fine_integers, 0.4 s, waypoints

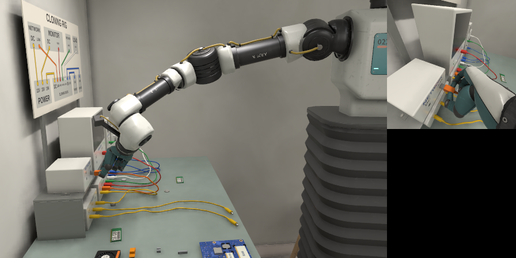R 145 -813 137, 14 -50 -86, -95 -32 3, 4, tips 19 33 107, 18 58 108, 6 45 62, -10 43 55, -22 42 50. Base. Camera 987 -415 470, -97 -13 -21, -13 99 0
14484,-81338,13675,22371,-15869,5950,378,1880,3294,10678,1811,5839,10845,644,4506,6196,-1047,4331,5542,-2180,4240,5040,0,0,0

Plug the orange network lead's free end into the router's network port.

14617,-81549,13840,22363,-15865,5950,0,1988,4239,10254,1966,4843,10247,642,4508,6187,-1069,4338,5528,-2124,4239,5049,-1,-1,6
